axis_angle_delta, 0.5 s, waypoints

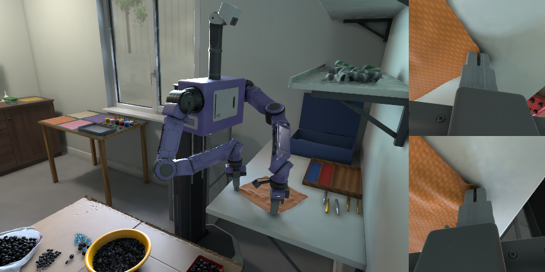R 261 -63 15, 8 6 -99, -73 -67 -10, 2. L 486 -114 23, -5 7 -100, 51 -86 -8, 2. Base. Camera 842 -967 651, -62 71 -33, 75 67 2

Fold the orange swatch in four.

right position: 1.0 3.1 6.4; rotation: -0.17 -0.03 0.99 18.2; gripper: 0.4
left position: 0.4 3.3 6.1; rotation: -0.15 0.08 -0.99 17.9; gripper: 0.0
base: 0.0 0.0 0.0
